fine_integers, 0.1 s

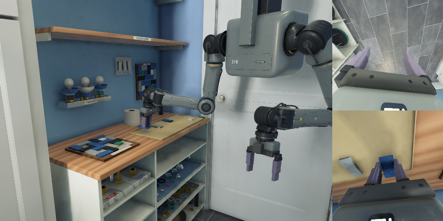R 263 -609 51, 5 -15 -99, 95 32 0, 36. L 267 218 55, 9 5 -99, 2 100 5, 94. Base. Camera 1032 674 465, -57 -79 -21, -81 59 0
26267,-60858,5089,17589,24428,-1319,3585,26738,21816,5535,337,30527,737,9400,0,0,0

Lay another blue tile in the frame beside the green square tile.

28953,-58856,5889,17469,24519,-1304,135,26750,21838,5543,339,30526,741,9400,2,4,0
